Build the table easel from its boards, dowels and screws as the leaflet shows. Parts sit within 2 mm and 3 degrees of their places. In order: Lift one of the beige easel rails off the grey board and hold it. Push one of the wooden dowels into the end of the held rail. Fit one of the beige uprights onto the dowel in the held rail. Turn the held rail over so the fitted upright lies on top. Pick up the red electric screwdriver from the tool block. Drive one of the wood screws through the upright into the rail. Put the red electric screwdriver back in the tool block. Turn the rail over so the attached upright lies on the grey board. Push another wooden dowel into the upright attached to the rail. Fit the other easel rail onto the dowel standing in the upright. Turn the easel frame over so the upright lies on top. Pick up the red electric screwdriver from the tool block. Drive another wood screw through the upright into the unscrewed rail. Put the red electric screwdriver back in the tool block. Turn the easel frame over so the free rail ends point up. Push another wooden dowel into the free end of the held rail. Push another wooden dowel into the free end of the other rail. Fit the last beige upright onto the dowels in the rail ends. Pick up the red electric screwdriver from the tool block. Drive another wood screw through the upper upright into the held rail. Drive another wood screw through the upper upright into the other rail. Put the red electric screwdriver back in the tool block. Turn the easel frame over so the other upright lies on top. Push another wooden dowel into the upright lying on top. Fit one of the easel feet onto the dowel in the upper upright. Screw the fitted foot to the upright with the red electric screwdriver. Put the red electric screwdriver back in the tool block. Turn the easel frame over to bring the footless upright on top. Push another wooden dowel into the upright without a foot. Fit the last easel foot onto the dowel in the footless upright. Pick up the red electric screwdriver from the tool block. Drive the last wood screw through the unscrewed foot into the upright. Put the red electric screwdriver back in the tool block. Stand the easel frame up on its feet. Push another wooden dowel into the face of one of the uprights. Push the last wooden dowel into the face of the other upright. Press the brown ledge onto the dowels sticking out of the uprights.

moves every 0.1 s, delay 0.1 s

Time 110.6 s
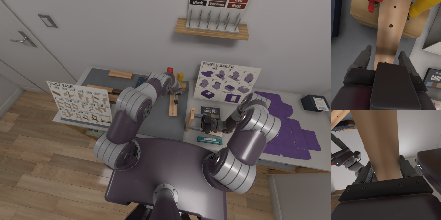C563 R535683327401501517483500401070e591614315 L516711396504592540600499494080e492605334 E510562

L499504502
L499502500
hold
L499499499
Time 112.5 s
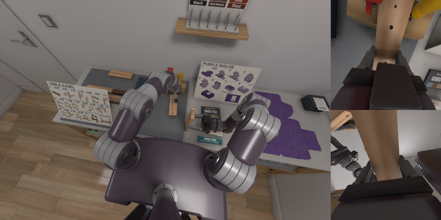C563 R535683327401501517483500401070e591614315 L516711397503595531600499494060e492603337 E510562

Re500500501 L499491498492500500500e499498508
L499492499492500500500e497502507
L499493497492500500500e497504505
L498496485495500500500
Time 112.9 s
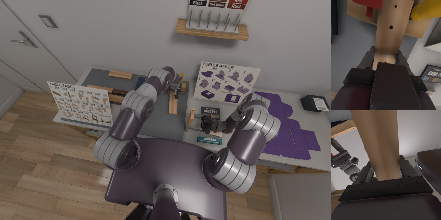C563 R535683327401501517483500401070e591614315 L516709396503598518600499494060e491603340 E510562

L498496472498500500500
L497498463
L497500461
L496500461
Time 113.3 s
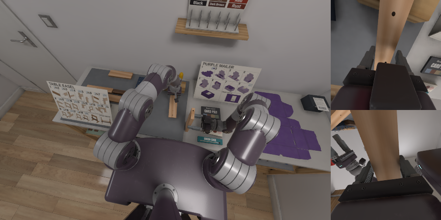C563 R535683327401500517483501401070e591614315 L515708383503598517600499494052e493594337 E510562

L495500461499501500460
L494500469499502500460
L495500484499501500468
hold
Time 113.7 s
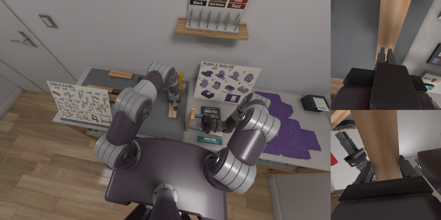C563 R535683328401500517483501401070e591614315 L513708371503599517600498492000e495589333 E510562

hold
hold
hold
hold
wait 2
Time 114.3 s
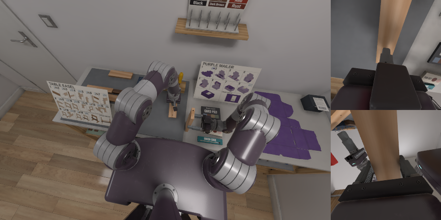C563 R535683328401501517483501401070e591614315 L513708370503599516600499492000e495589333 E510562

L499499499
L500498503502500500519
L500495511505500499500
L501492520508500499540
L502491527511500499531
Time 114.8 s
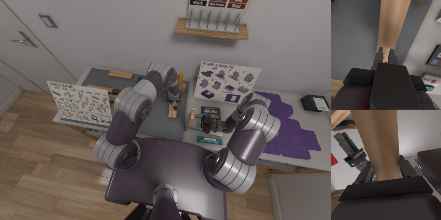C563 R535683328401501517483501401070e591614315 L514707375503597522600498492046e494589332 E510562

L502490531512500499530
L502490532512499499500
L501497527510499499505
L501508518506500499500
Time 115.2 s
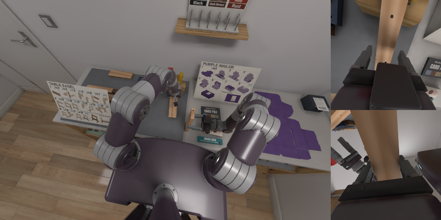C563 R535683328401501517483501401070e591614315 L515704388504592538600498492082e492594331 E510562

L500515512
L500517509
L500516506
L500512505
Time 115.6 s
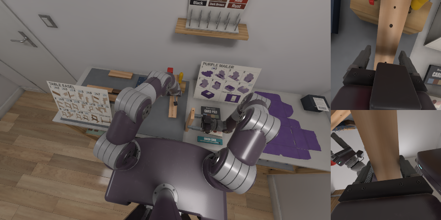C563 R535683327401501517483500401070e591614315 L515712393505592539600498492082e492602333 E510562

L500507503
L499504501
hold
hold
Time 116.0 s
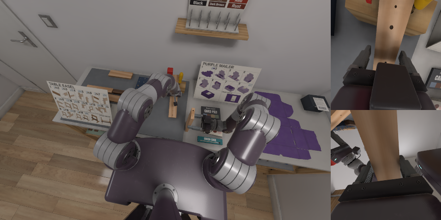C563 R535683327401501517483501401070e591614315 L515714394505592540600498492082e492605334 E510562

L499499499500500500460
L499499499500500500460
L499499498500500500460
L499499498501500500460
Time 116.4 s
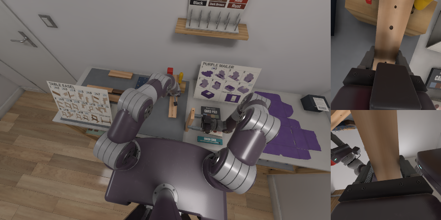C563 R535683327401501517483500401070e591614315 L515714394505592539600498492060e492605334 E510562

L499499499501500500490
L499499499500500500490
L499499499500500500490
hold
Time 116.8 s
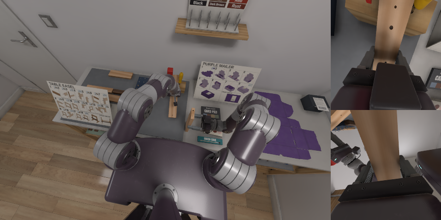C563 R535683328401501517483501401070e591614315 L515714394505592540600498492060e492605334 E510562

hold
hold
hold
L499498500499500500500
L498496500497500500500
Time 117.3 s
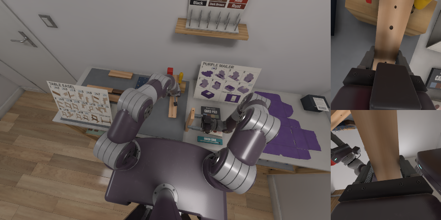C563 R535683328401501517483501401070e591614315 L515714394505592539600498492060e492605334 E510562

L498494498495500500500
L498493498495500500500
L498493499495500501500
L498492498495500501500
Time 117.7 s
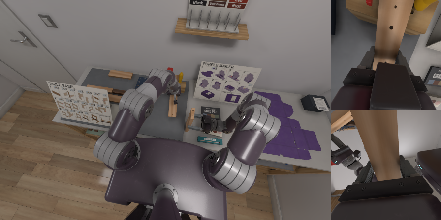C563 R535683327401501517483500401070e591614315 L515712394504595532600499492060e493601337 E510562

L499492498494500500500
L499493499494500500500
L499493499494500500500
L499494496495500500500
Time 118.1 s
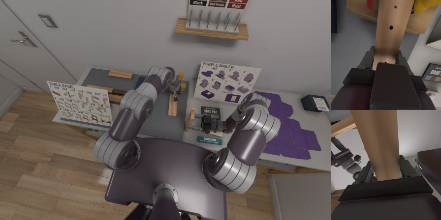C563 R535683327401501517483500401070e591614315 L515710393503597522600498492060e492600339 E510562

L500495495496500500500
L499496493497500500500
L499497493
L499498493
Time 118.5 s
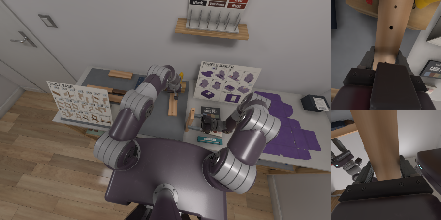C563 R535683327401500517483500401070e591614315 L515708391504598518600498492060e492599339 E510562

L498499493
L498499493
L499498494
L499498494
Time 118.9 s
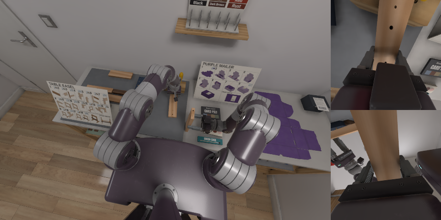C563 R535683327401501517483500401070e591614315 L515709389503598518600498493060e492598338 E510562

L498498493
L498498493
L498498493
hold
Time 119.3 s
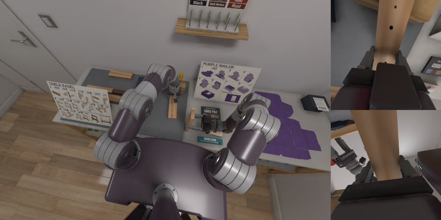C563 R535683327401500517483500401070e591614315 L515708386503598518600498493060e493596338 E510562

L499498498
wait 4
L499499499
L499499500
hold
